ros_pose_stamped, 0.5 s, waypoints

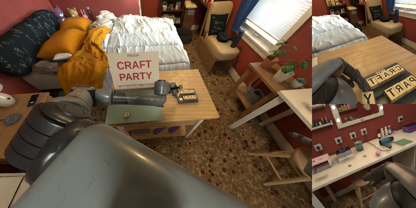R 420 -409 1080, 76 -4 -65, -10 -99 -6, 96, tips 17 -13 122, 29 106 123, 6 107 125, -18 107 121. L 569 110 877, 14 -47 -87, -91 -40 7, 13, tips 16 -26 123, 25 -64 125, 6 -46 64, -13 -42 57. Base. Head 27 58. Camera 112 32 1448, 48 25 -84, 46 -89 0
right_pose: {position: {x: 0.4198, y: -0.4092, z: 1.0797}, orientation: {x: -0.907, y: 0.060, z: -0.416, w: 0.005}}
right_gripper: {position: 0.0960}
right_thumb: {thumb_x: 0.0168, thumb_y: -0.0127, thumb_z: 0.1219}
right_index: {index_x: 0.0291, index_y: 0.1060, index_z: 0.1235}
right_middle: {middle_x: 0.0056, middle_y: 0.1070, middle_z: 0.1246}
right_ring: {ring_x: -0.0180, ring_y: 0.1068, ring_z: 0.1211}
left_pose: {position: {x: 0.5692, y: 0.1105, z: 0.8774}, orientation: {x: 0.816, y: -0.521, z: 0.192, w: 0.164}}
left_gripper: {position: 0.0125}
left_thumb: {thumb_x: 0.0158, thumb_y: -0.0256, thumb_z: 0.1231}
left_index: {index_x: 0.0250, index_y: -0.0637, index_z: 0.1247}
left_middle: {middle_x: 0.0056, middle_y: -0.0455, middle_z: 0.0637}
left_ring: {ring_x: -0.0135, ring_y: -0.0422, ring_z: 0.0567}
base: {forward: 0.0000, left: 0.0000, turn_left: 0.000}
head: {pan: 0.480, tilt: 1.004}

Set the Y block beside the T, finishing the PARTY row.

right_pose: {position: {x: 0.4198, y: -0.4094, z: 1.0796}, orientation: {x: -0.907, y: 0.060, z: -0.417, w: 0.005}}
left_pose: {position: {x: 0.5874, y: 0.0828, z: 0.8577}, orientation: {x: 0.879, y: -0.384, z: 0.269, w: 0.091}}
left_gripper: {position: 0.0000}
left_thumb: {thumb_x: 0.0198, thumb_y: -0.0376, thumb_z: 0.1211}
left_index: {index_x: 0.0241, index_y: -0.0523, index_z: 0.1208}
left_middle: {middle_x: 0.0056, middle_y: -0.0447, middle_z: 0.0642}
left_ring: {ring_x: -0.0135, ring_y: -0.0432, ring_z: 0.0567}
base: {forward: 0.0000, left: 0.0001, turn_left: 0.000}
